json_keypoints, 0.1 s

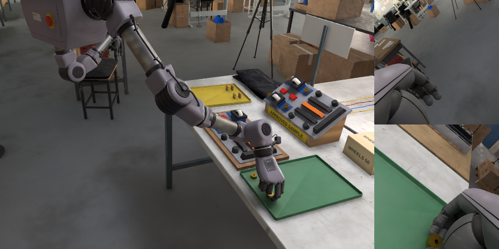R 214 -765 24, 0 0 -100, -48 -87 0, 17, tips 15 31 124, 22 63 125, 5 64 125, -11 40 63, -27 38 56. L 442 302 217, 0 0 -100, -79 -61 0, 60, tips 15 -9 124, 24 -84 125, 5 -84 125, -11 -40 66, -27 -38 60. Base. Camera -609 -1061 773, 67 55 -50, 64 -76 2
{"right": {"points": [214.4, -765.5, 144.2, 223.3, -748.7, 24.3, 205.3, -781.1, 24.2], "thumb": [15.2, 31.3, 124.1], "index": [21.9, 62.9, 125.1], "middle": [5.0, 63.8, 125.0], "ring": [-11.4, 40.2, 63.1], "little": [-27.2, 38.0, 56.4]}, "left": {"points": [442.2, 301.8, 337.0, 410.0, 277.5, 217.1, 473.5, 326.0, 216.8], "thumb": [15.3, -9.4, 124.1], "index": [23.9, -84.1, 125.2], "middle": [5.0, -84.5, 124.9], "ring": [-11.3, -39.8, 65.9], "little": [-27.1, -37.8, 59.6]}, "base": [0.0, 0.0, 0.000]}

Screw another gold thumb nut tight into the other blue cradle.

{"right": {"points": [222.5, -759.6, 166.2, 227.2, -749.0, 46.3, 217.6, -769.2, 46.2], "thumb": [16.7, 47.7, 119.0], "index": [20.9, 53.1, 122.4], "middle": [5.0, 54.0, 122.1], "ring": [-11.4, 40.2, 60.7], "little": [-27.2, 38.0, 55.0]}, "left": {"points": [442.0, 301.5, 336.9, 409.9, 277.2, 217.0, 473.2, 325.6, 216.7], "thumb": [15.5, -9.1, 124.2], "index": [24.0, -83.9, 125.2], "middle": [5.0, -84.9, 124.8], "ring": [-11.5, -39.6, 65.4], "little": [-27.1, -37.8, 59.7]}, "base": [-0.1, -0.1, 0.000]}
